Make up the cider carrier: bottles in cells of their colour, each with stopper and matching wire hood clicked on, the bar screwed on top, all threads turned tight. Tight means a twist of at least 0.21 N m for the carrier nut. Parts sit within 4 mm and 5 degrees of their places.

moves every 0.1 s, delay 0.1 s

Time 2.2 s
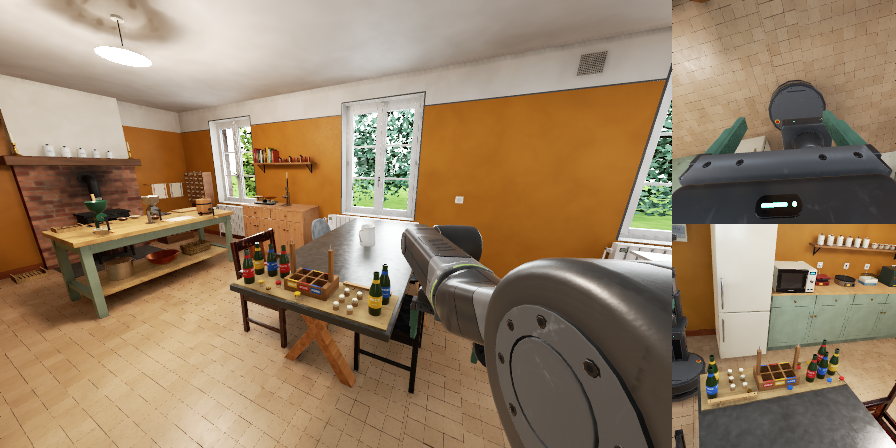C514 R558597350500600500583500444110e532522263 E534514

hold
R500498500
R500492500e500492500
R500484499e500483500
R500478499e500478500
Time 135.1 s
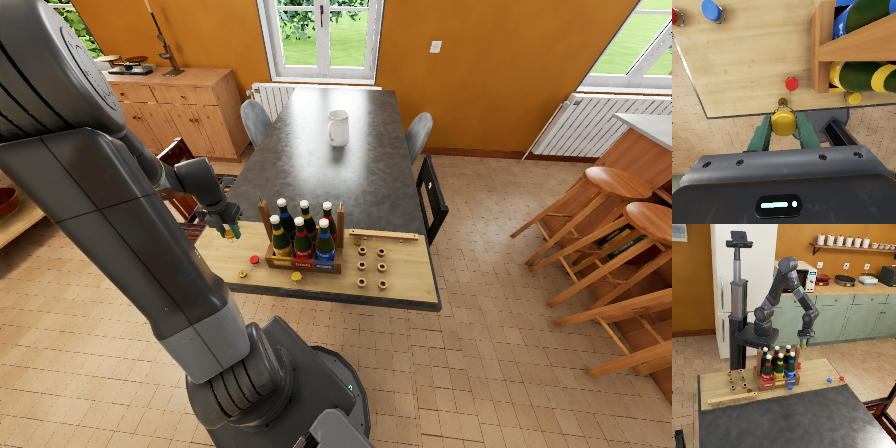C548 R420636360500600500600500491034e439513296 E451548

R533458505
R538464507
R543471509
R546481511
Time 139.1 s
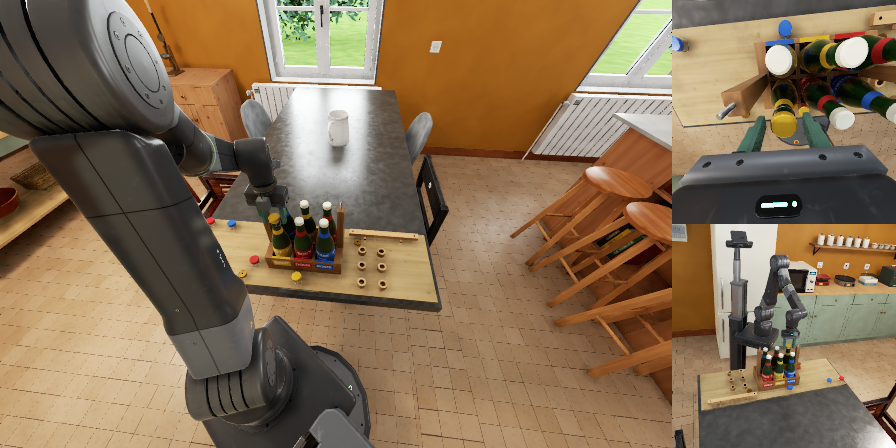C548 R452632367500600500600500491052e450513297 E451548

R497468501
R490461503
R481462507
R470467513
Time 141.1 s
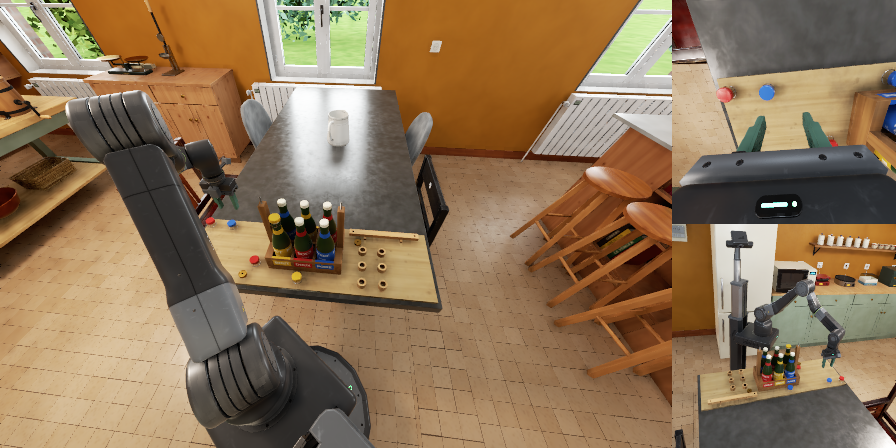C548 R394656406500600500600500491052e418542333 E451548

R480543509
R487537505
R494528502
R499515500
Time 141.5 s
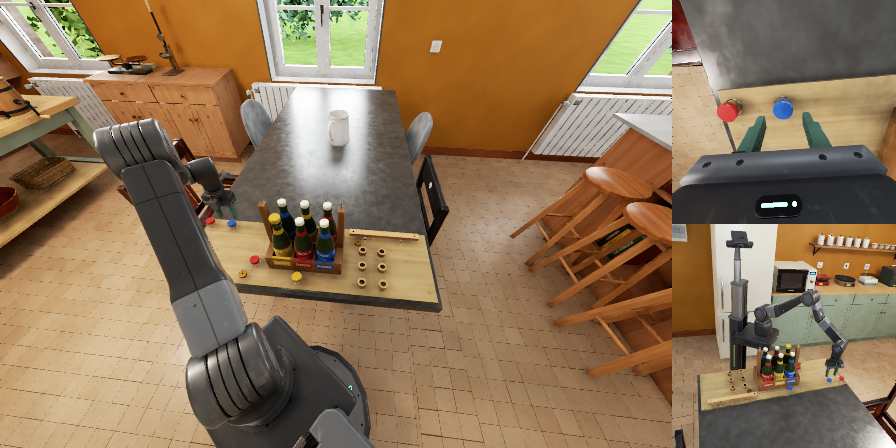C548 R386675410500600500600500491052e409558342 E451548

R500504499
hold
hold
hold
hold
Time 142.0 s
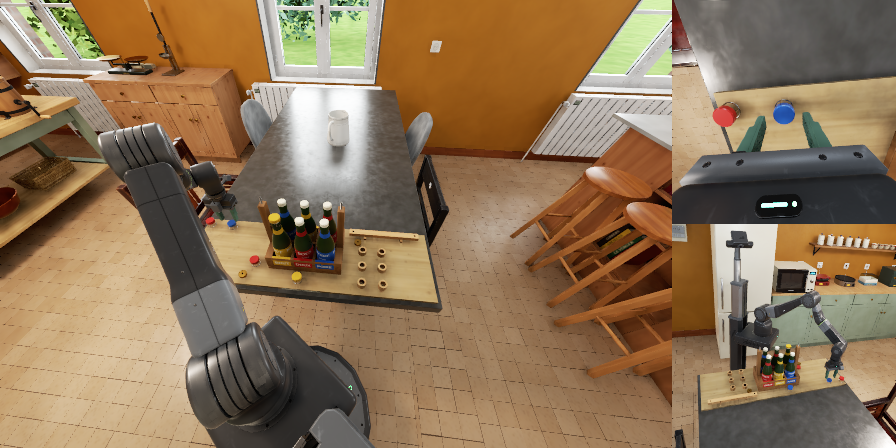C548 R386677410500600500600500491052e409559342 E451548

hold
R501498499
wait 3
R500509498
R500518498
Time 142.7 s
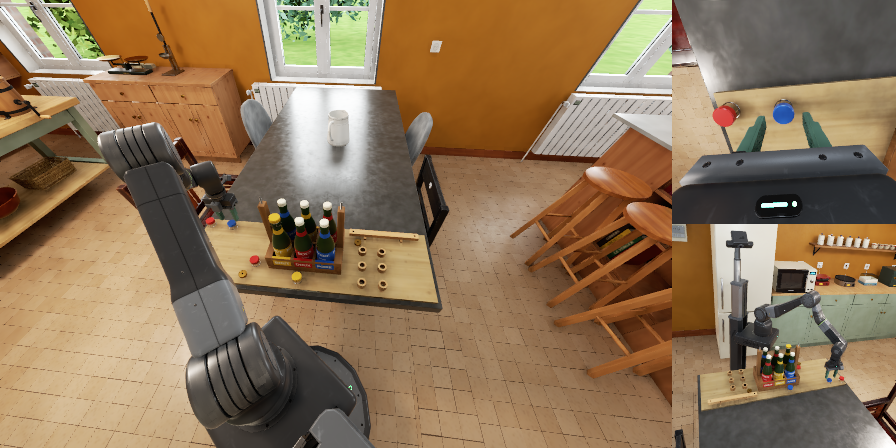C548 R386678410500600500600500491052e409559343 E451548

R500521499
R500517499
R501509499
hold
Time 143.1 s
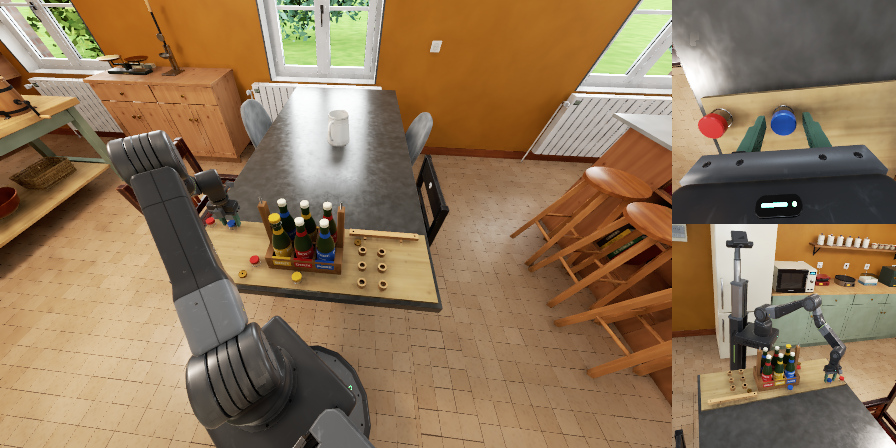C548 R386685410500600500600500491052e408564345 E451548

hold
R500498499500500500469
hold
R500499499
hold
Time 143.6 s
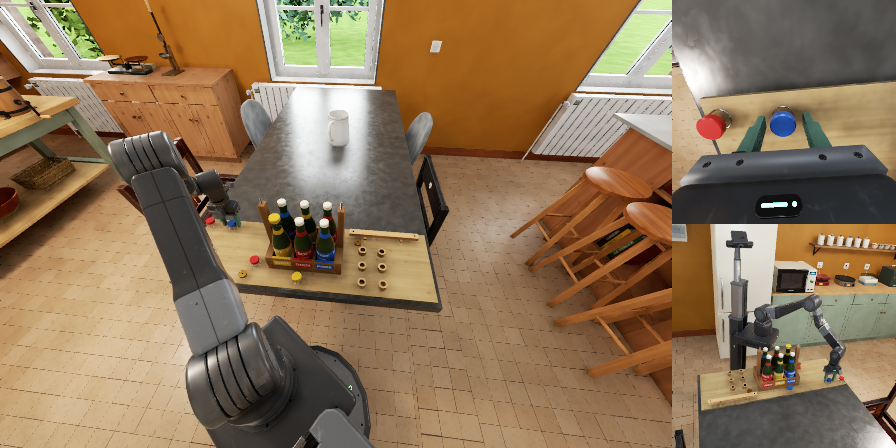C548 R386685410500600500600500491037e408564345 E451548

hold
hold
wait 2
R502483498
R506466498
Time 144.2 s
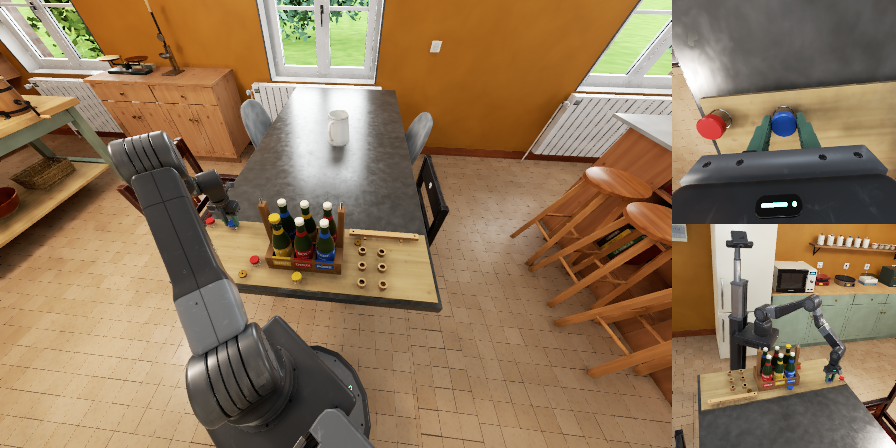C548 R387683410500600500600500491035e408562344 E451548

R514456496
R521454494
R525453494
R528454494
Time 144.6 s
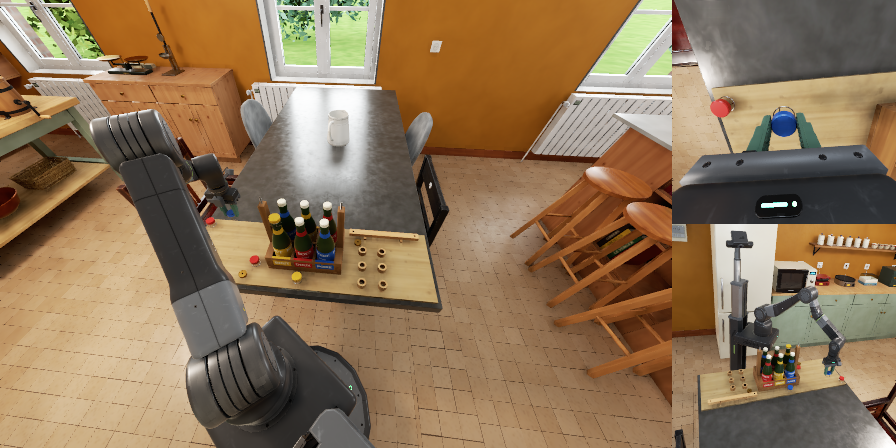C548 R395663409500600500600500491035e416548338 E451548

R530455493
R530456492
R530456491
R531457490
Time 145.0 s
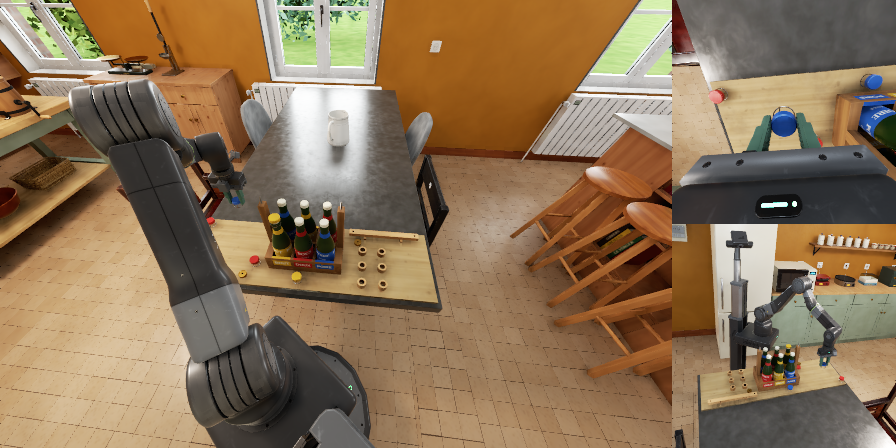C548 R408644406500600500600500491035e426535329 E451548

R533459489
R536462487
R539467484
R541472482
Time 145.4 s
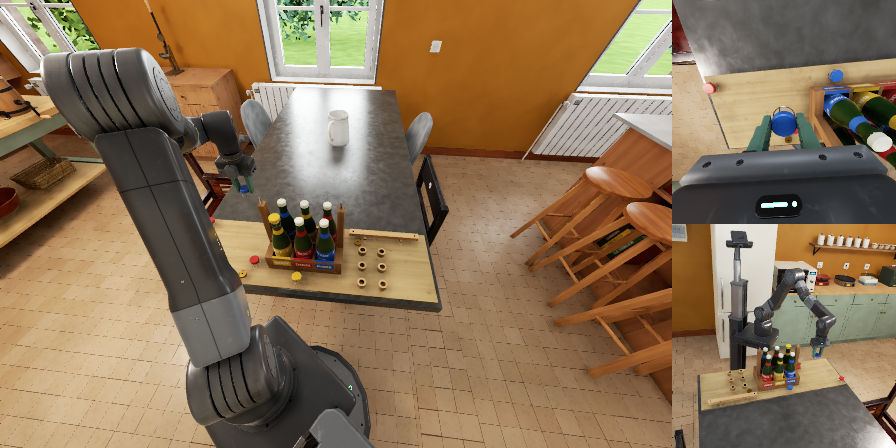C548 R424627401500600500600500491035e437525319 E451548

R543477480
R545481478
R545485477
R543490478
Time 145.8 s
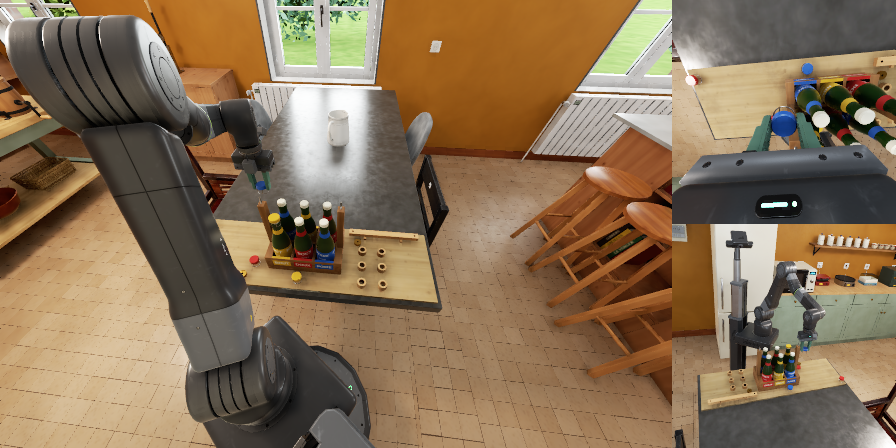C548 R443619392500600500600500491035e446518309 E451548

R533499482
R521506488
R510506495
R503502498
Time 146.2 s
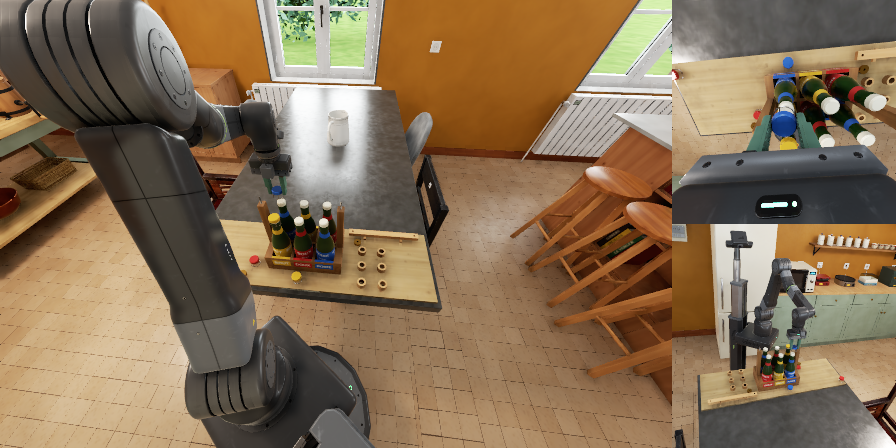C548 R454620387500600500600500491035e450516306 E451548

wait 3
R499499499
hold
R499500499
hold
hold
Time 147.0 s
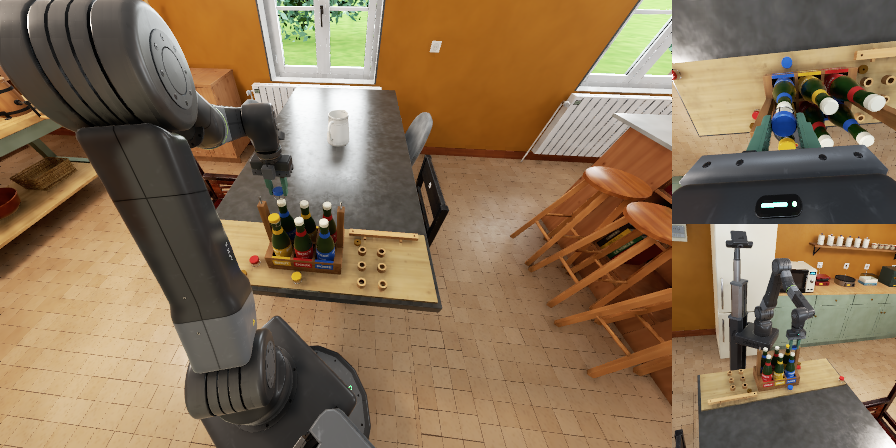C548 R454620387500600500600500491035e450516306 E451548

hold
R500509498
R500519498
R500523499
R499523499
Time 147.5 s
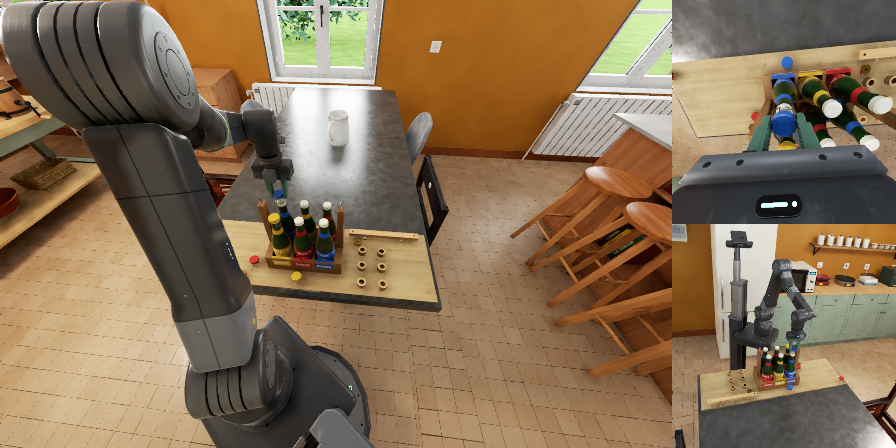C548 R454624387500600500600500491035e450517308 E451548

R499521498
R500517498
R500513498
hold
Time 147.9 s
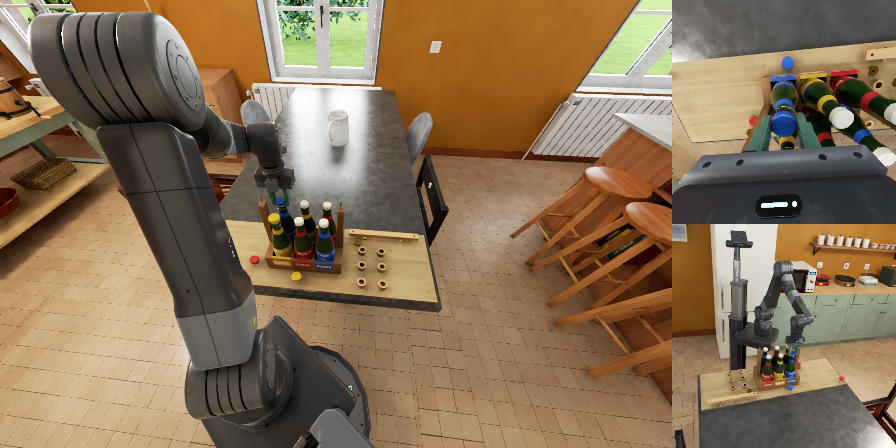C548 R453632387500600501600500491035e449519312 E451548

hold
R500503498
R500496498
R500495498
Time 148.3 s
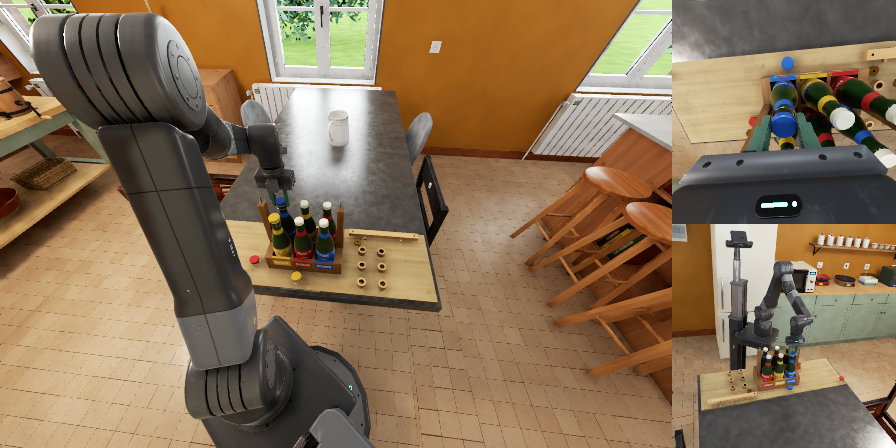C548 R454632387500600501600500491035e449518312 E451548

hold
hold
R499497498
R499499499500500500517
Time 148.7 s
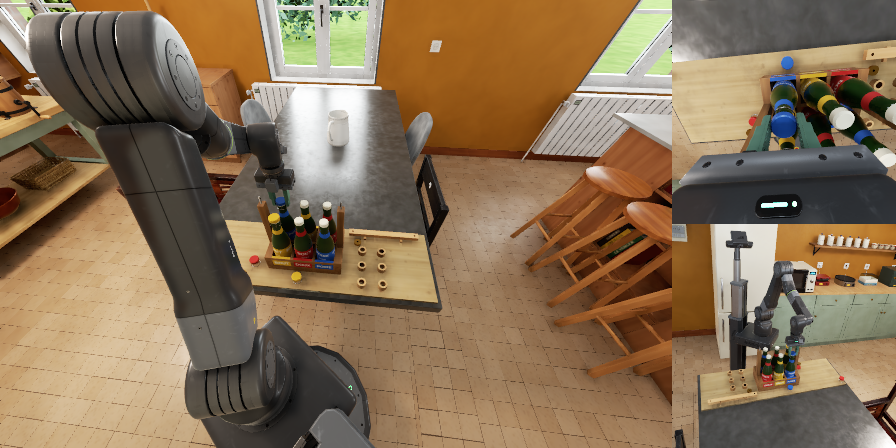C548 R454632387500600500600500491035e449518311 E451548

R500499499
hold
hold
R500499498
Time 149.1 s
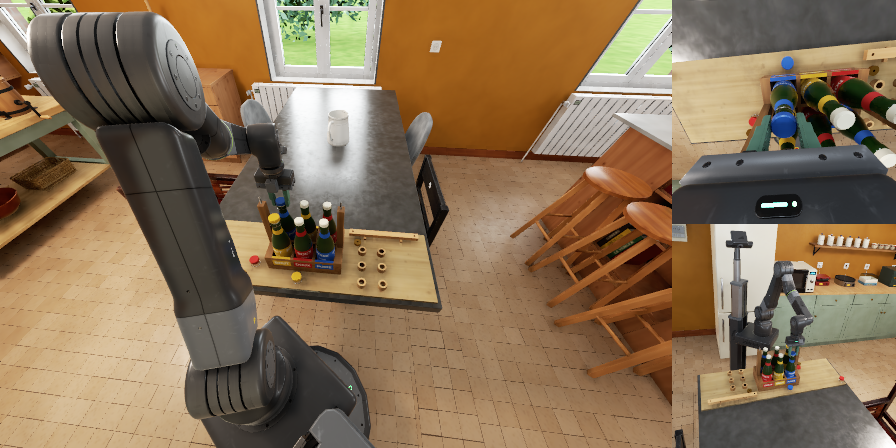C548 R453632387500600501600500491040e449518312 E451548

hold
hold
hold
R499483498
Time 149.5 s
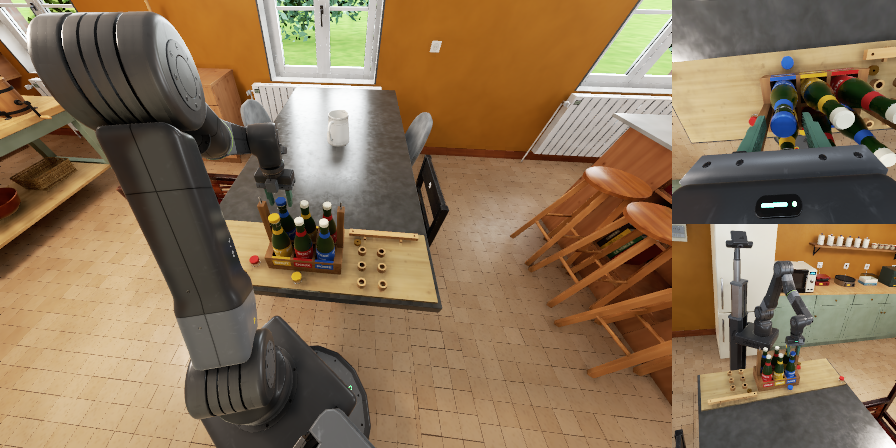C548 R454632387500600500600500491052e449518312 E451548

R498465497
R493456491500502500500
R487458484499505500500
R479467478500509500500
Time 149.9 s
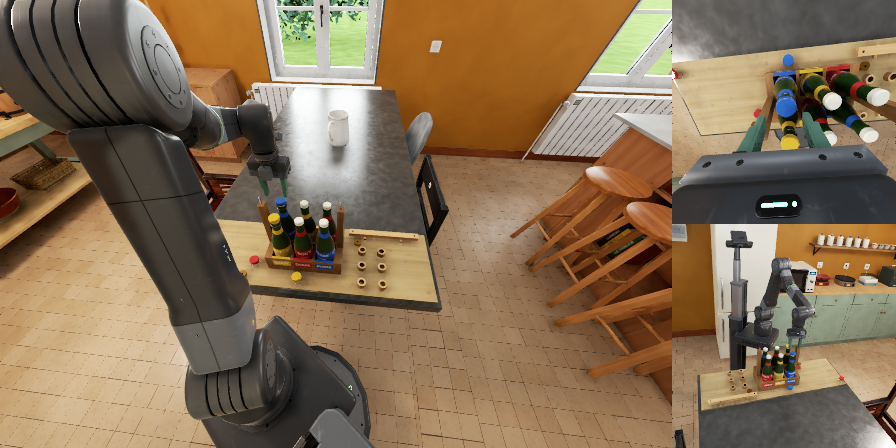C548 R451617384500600500599500488052e450515304 E451548

R473481474500512500500
R469499472500514500500
R466515473500515500500
R465527476500516500500
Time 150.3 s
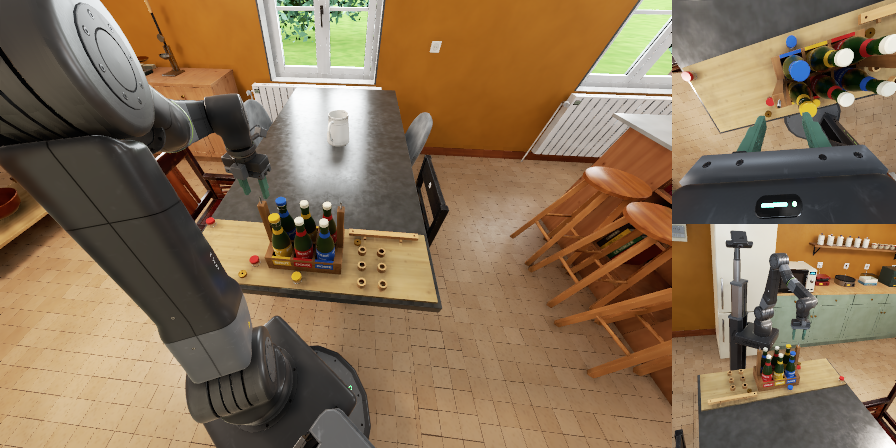C548 R437613372501600500594500467052e448511291 E451548

R467535480500516501500
R474543485500517501500
R481548489500517500500
R487551493500517500500
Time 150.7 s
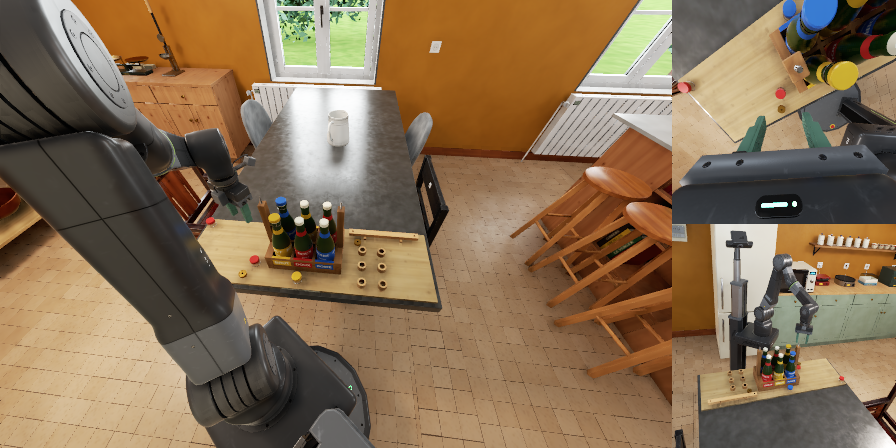C548 R427629366501600500585500447052e443512294 E451548

R492553495500517501500
R495553497500516501500
R497553498500515501500
R498553498500510500500
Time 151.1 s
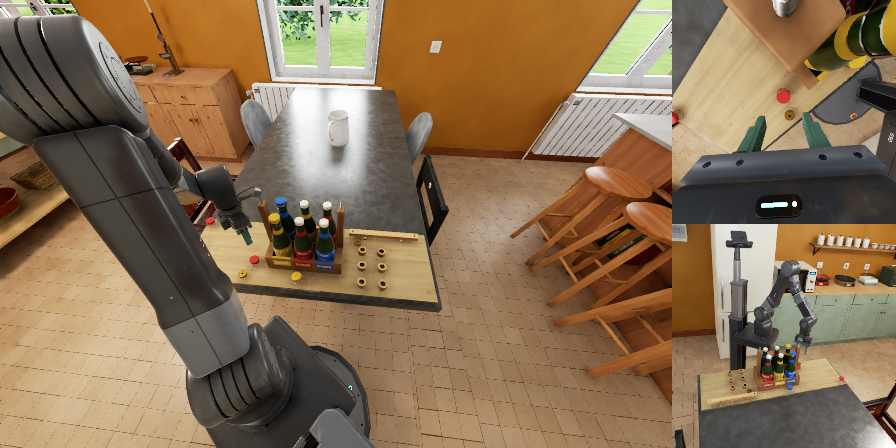C548 R423653364500600500569500427052e435519307 E451548

R499551498500504500500
R499543498501501500500
R500532498
R500516499
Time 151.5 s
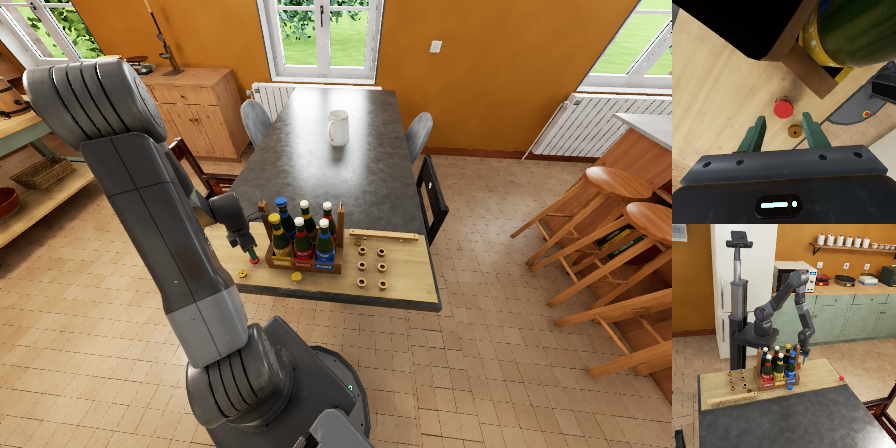C548 R422675363501600500564500423052e424532325 E451548

R501504499
hold
R500499499
R500501500
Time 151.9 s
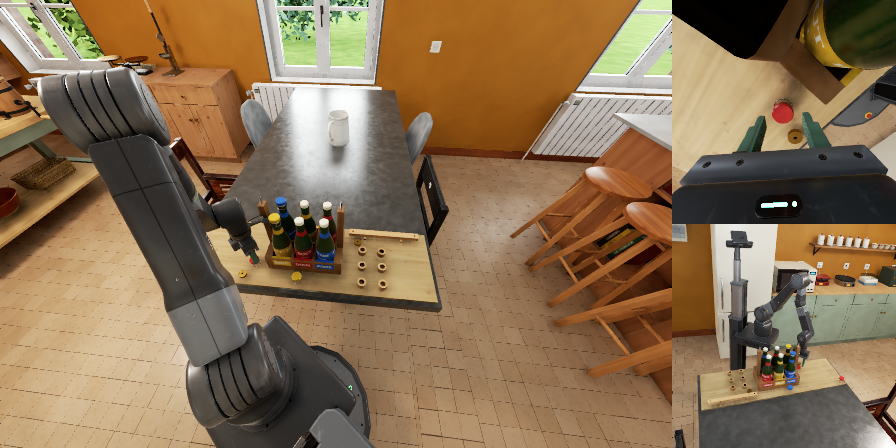C548 R423676363500600500564500423052e424533326 E451548

R500509500
R500517501
R500519501
R501516500
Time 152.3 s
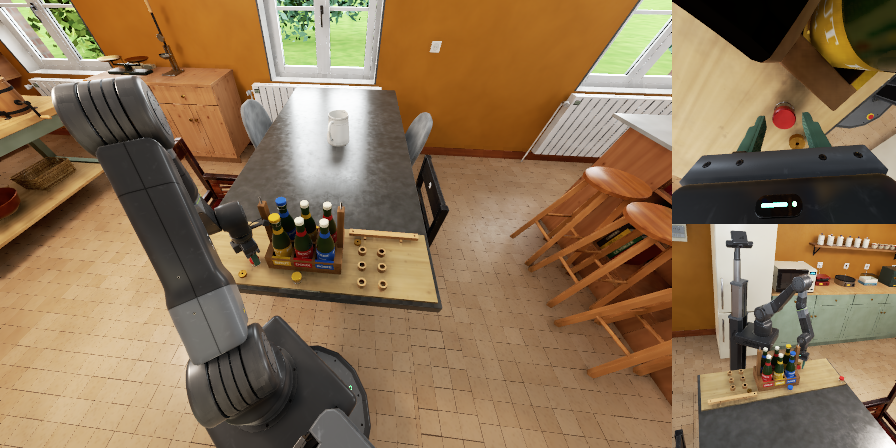C548 R422682364500600500564500423052e422536329 E451548

R501509498
hold
hold
R500499499500500500470
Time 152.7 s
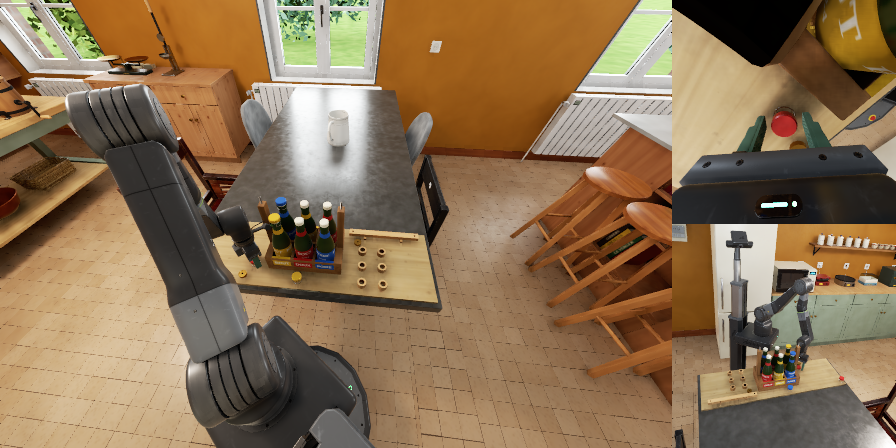C548 R423685364500600500564500423052e421539332 E451548

hold
hold
hold
hold
hold
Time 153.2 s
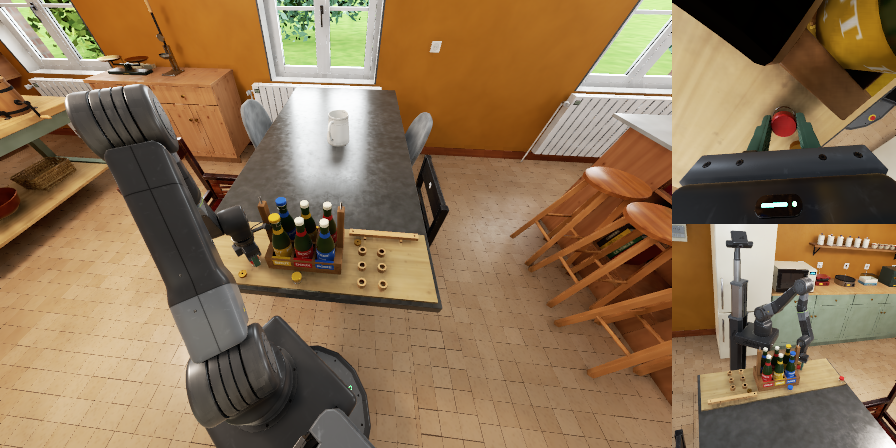C548 R423685364500600500564500423034e421540332 E451548

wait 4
R501499499
hold
hold
hold
R501484499
R502468498
R504458495500497500500
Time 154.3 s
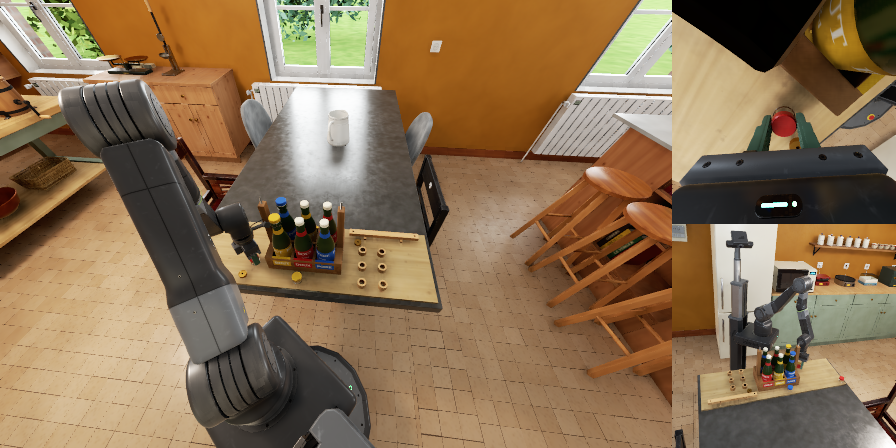C548 R423681364500600500564500423034e422538330 E451548

R506453493500494500500
R510453488500490500500
R515455483500487500500
R520458481500486500500
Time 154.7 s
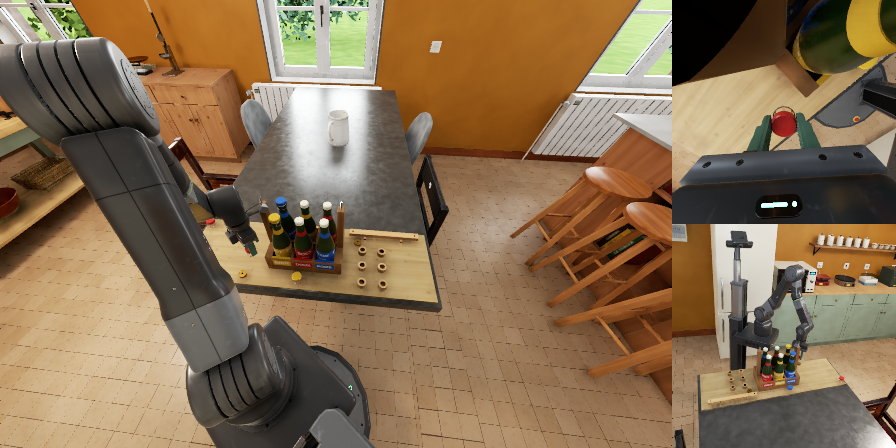C548 R427661360500600500572500431034e431524315 E451548

R524461479499486500500
R527462482499486500500
R528461486500486499500
R530461490500486499500
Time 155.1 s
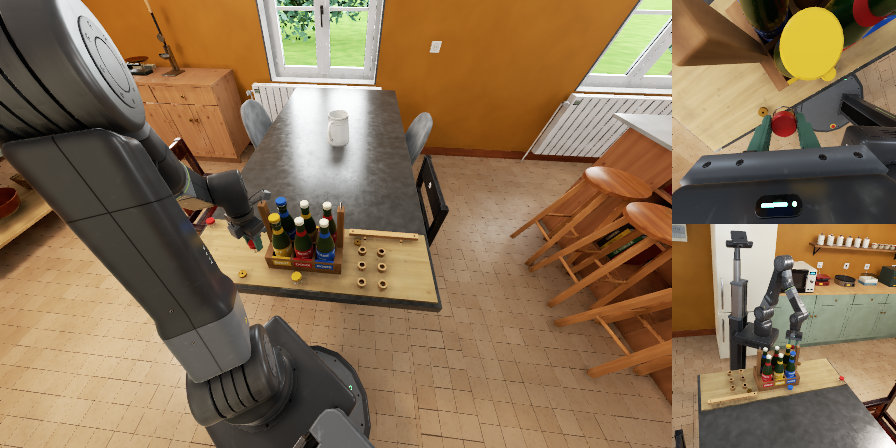C548 R437643353499600500586501448034e443513297 E451548

R531462494500486500500
R533463500500486500500
R535465505500486499500
R536470514500486499500
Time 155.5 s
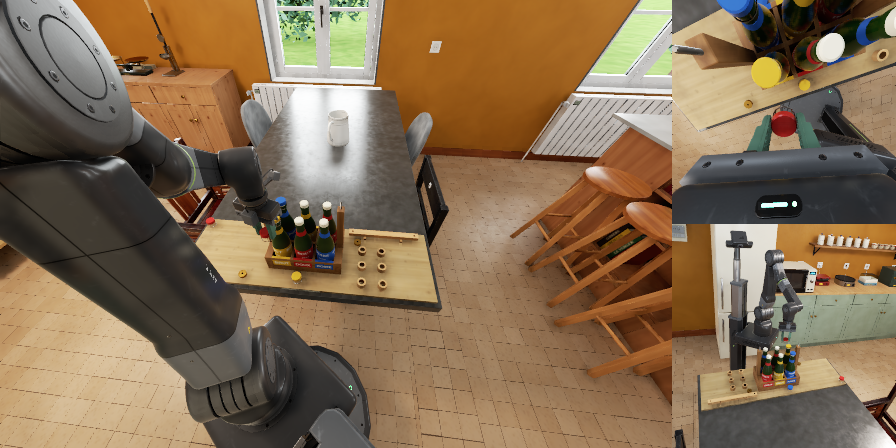C548 R451626351499600501595501468034e453509281 E451548

R536476522499486499500
R533484527499488499500
R529493527500490499500
R521503520501494499500
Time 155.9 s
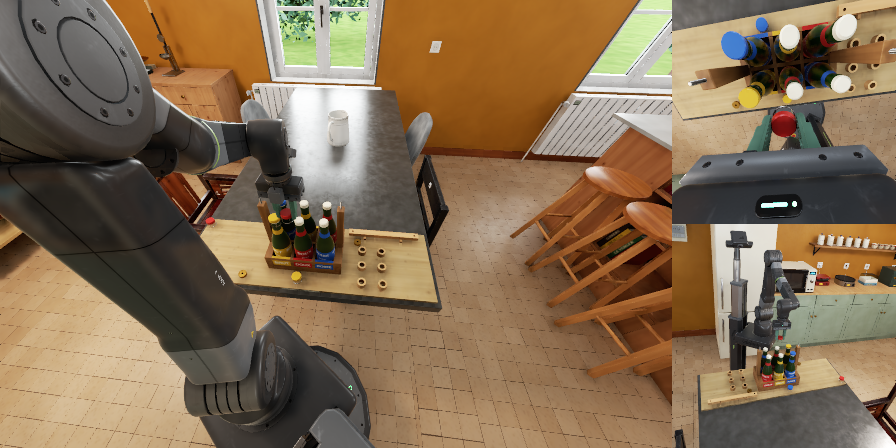C548 R466617361500600499599500487034e456509282 E451548

R512509512
R505507505
R501502501500500500500
R499500499
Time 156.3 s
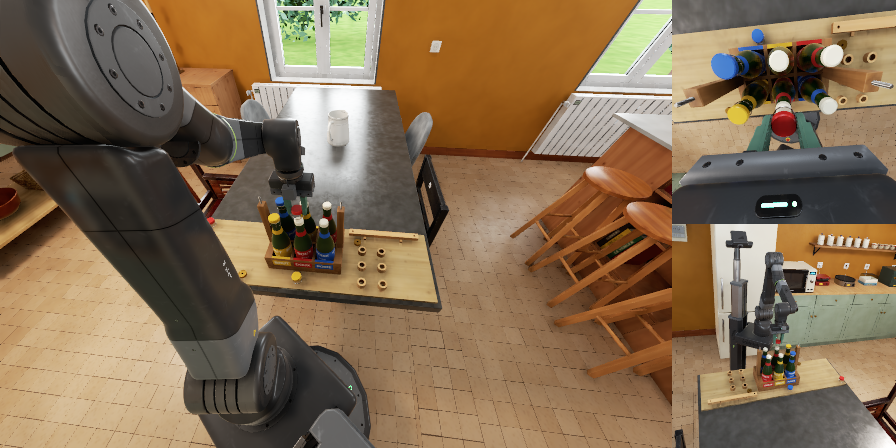C548 R471620365500600500600500491034e457510289 E451548

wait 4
R499499499
hold
hold
R499507499
R499514499
R499518499
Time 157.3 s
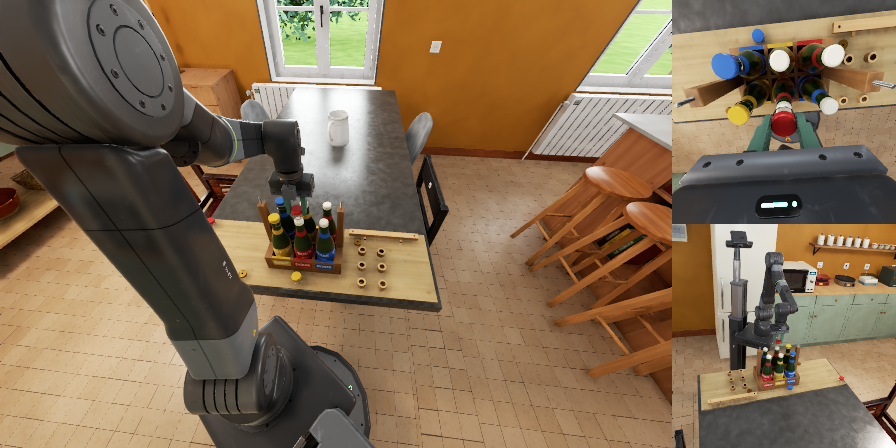C548 R471622365500600500600500491034e456511292 E451548

R499519499
R500518499
R500517499
R500515499
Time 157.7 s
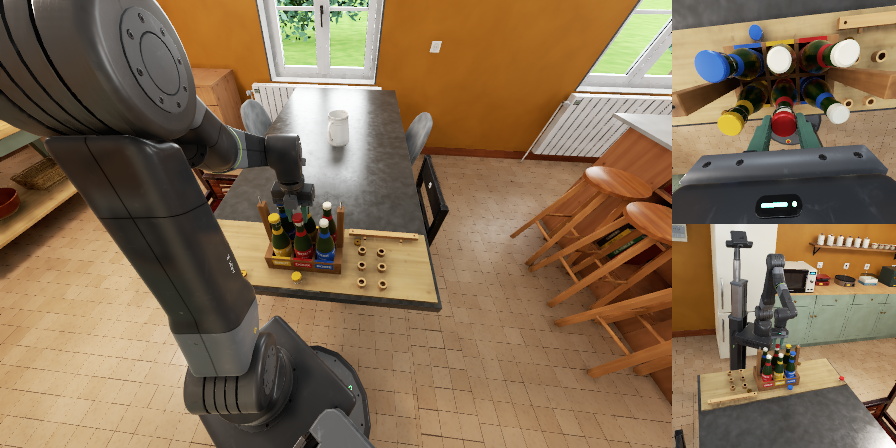C548 R471630365500600500600500491034e456512297 E451548

R499513498
R499514499
hold
hold
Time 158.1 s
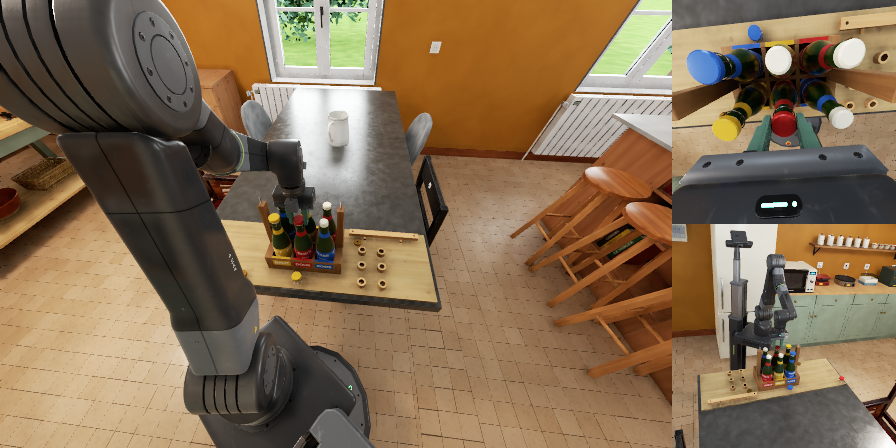C548 R471632366500600501600500491034e456512298 E451548

hold
R499505498
R499497498
R499496499
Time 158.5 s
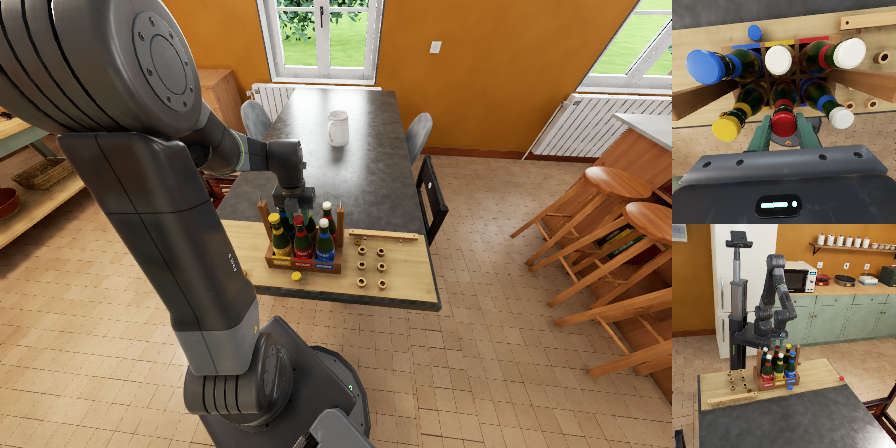C548 R471631366500600501600500491034e456512297 E451548

hold
hold
hold
R500498498
R500500498500500500518
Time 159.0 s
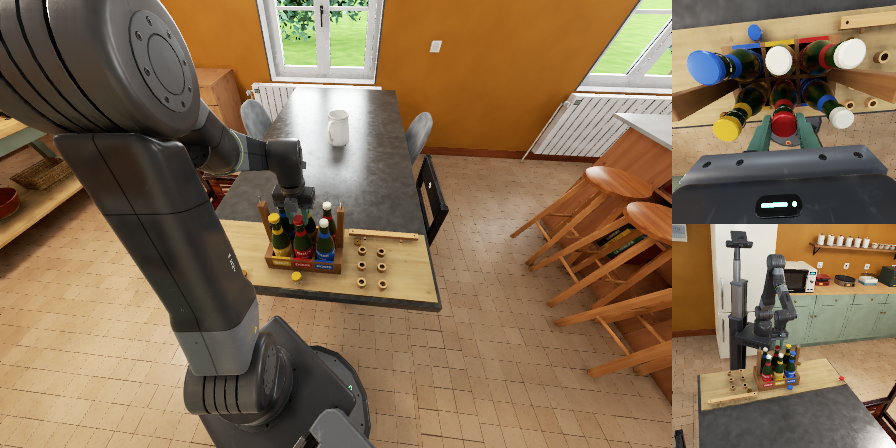C548 R471631365500600500600500491034e456512296 E451548

hold
hold
hold
hold
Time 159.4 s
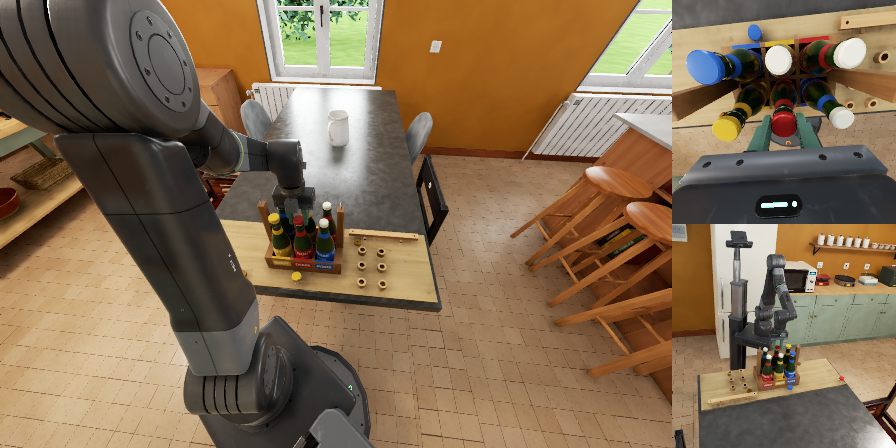C548 R471631365500600500600500491048e456512297 E451548

R499500499
hold
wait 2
R499486500
R497473503
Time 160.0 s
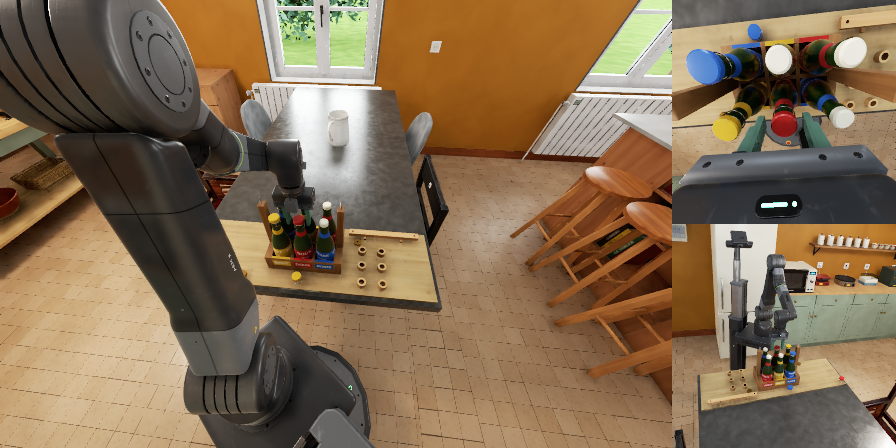C548 R471631365500600500600500491052e456512297 E451548

R489471512
R480476523
R473482533
R469487538
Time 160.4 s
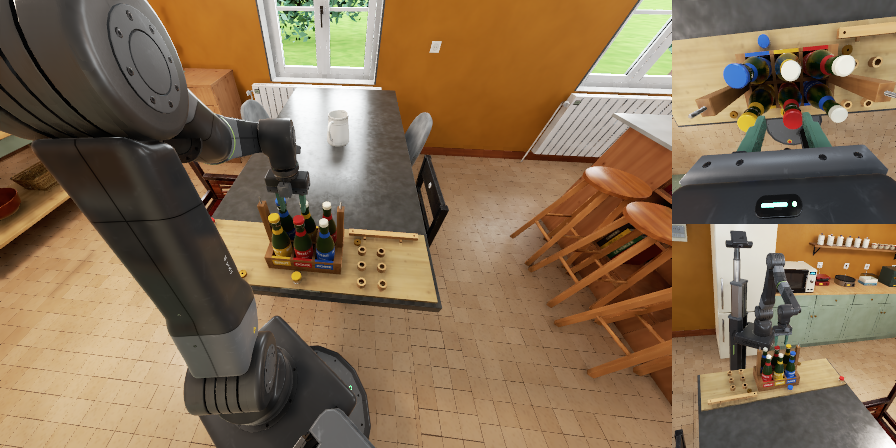C548 R465619373500600500600500491052e454512296 E451548

R465492539
R462498536
R459505531
R457511526
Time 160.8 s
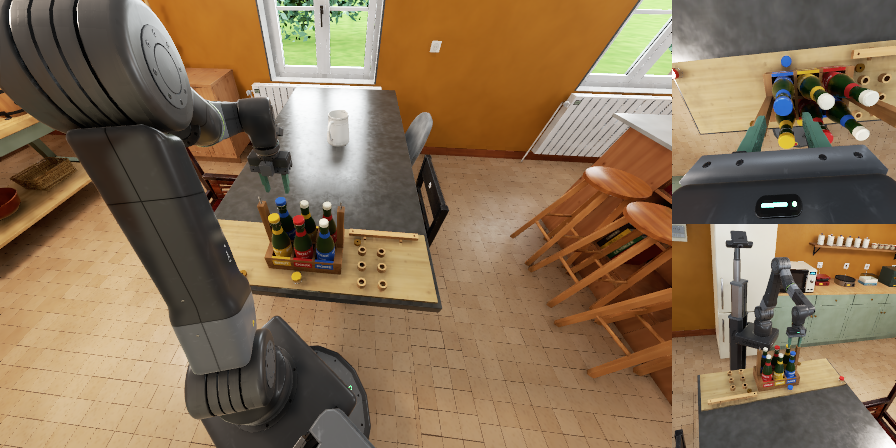C548 R451617388501600500600499491052e450516305 E451548

R456517521
R455521516
R455523512
R456525510
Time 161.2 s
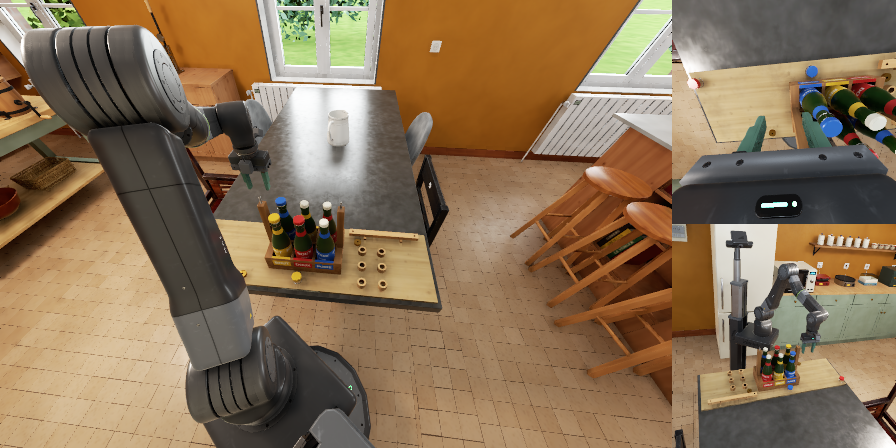C548 R432624398501600500600499490052e441522316 E451548

R456527510
R456527510
R457527509
R457528508
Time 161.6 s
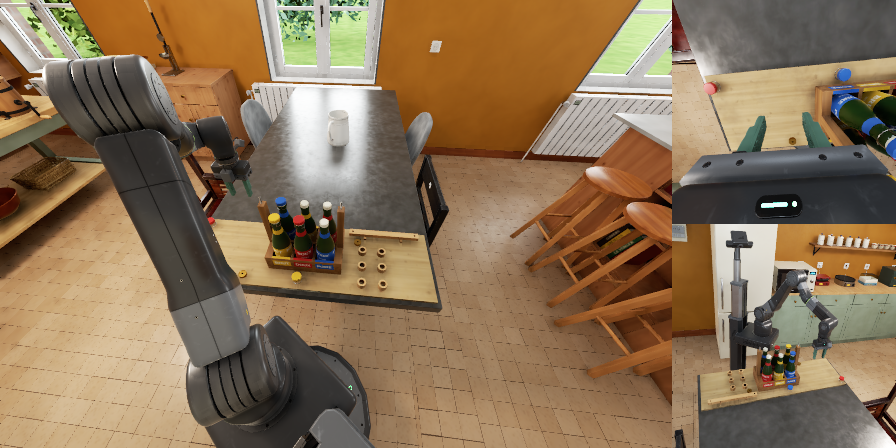C548 R412636403501600500600499491052e430530325 E451548

R457528508
R457528508
R458528508
R458529508
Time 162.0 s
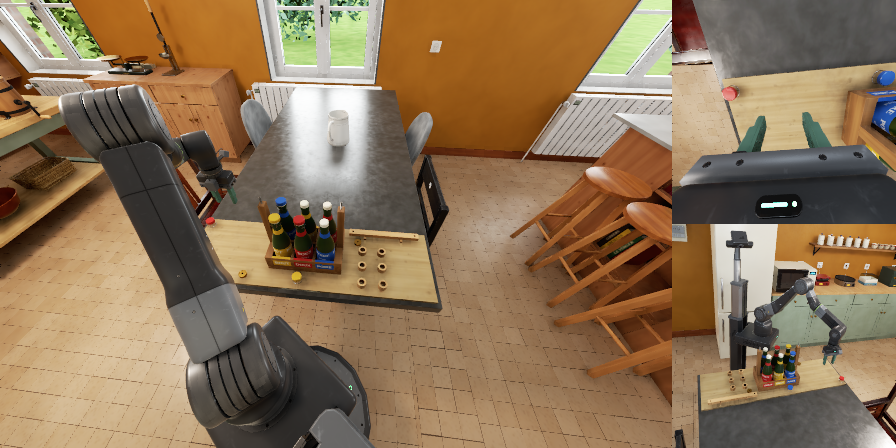C548 R393649407501600500600499490052e418541332 E451548

R458530508
R459531508
R460532508
R462532507
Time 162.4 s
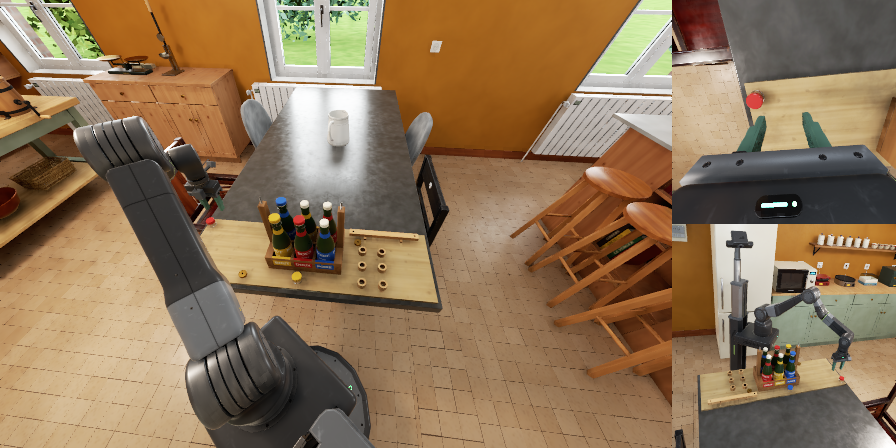C548 R375663411501600500600499490052e406556338 E451548

R472529505500500501500
R482523503
R492512501
hold
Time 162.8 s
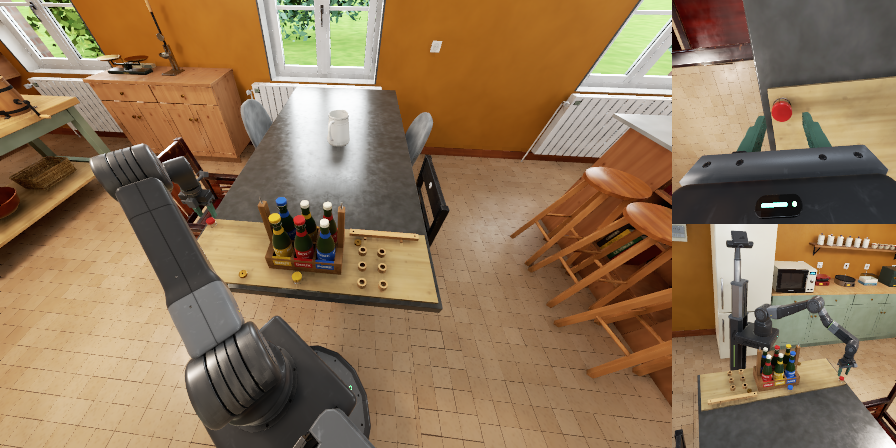C548 R362676413500600499600500490052e397571342 E451548

R500499499
hold
R501501499
R502508499
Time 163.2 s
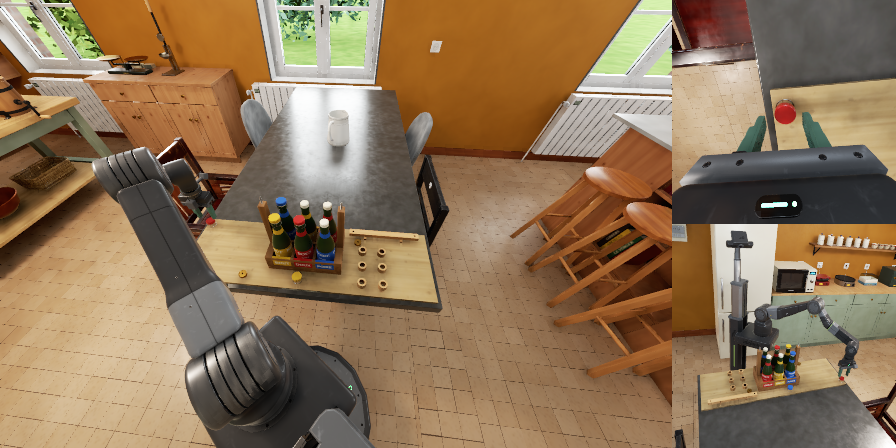C548 R361677414500600500600500490052e397571342 E451548

R502516498
R502519498
R501516499
R500509499
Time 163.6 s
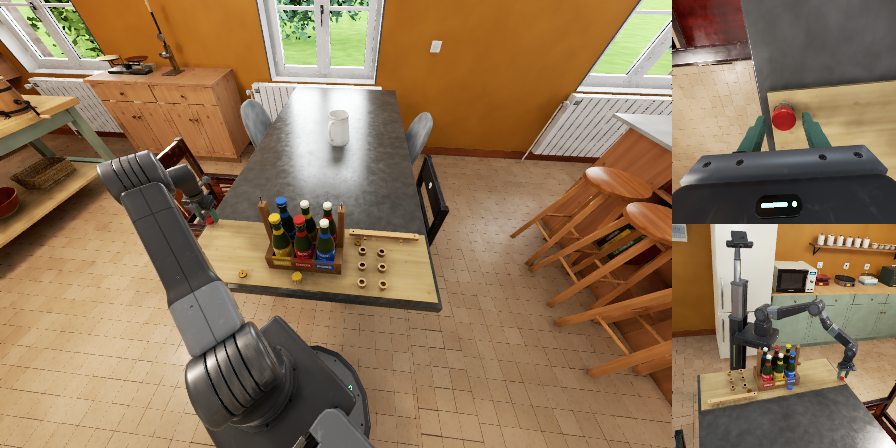C548 R362683413500600500600500490052e396574343 E451548

hold
hold
R501499499500500500470
hold
hold
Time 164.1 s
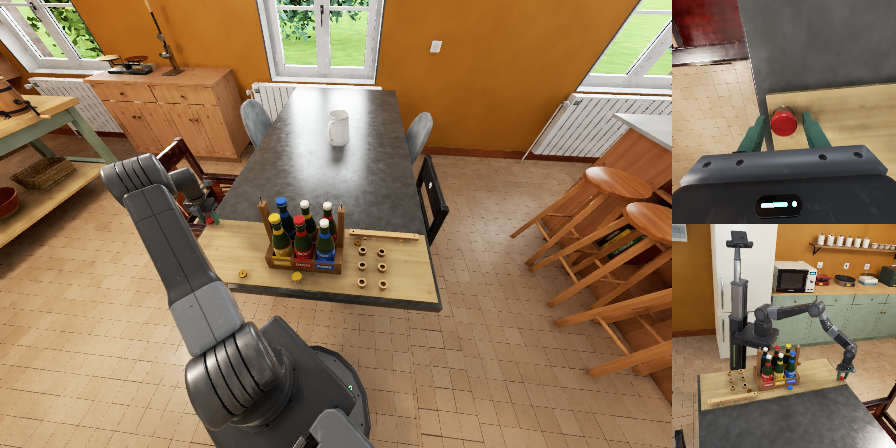C548 R362685413500600500600500490052e396576343 E451548

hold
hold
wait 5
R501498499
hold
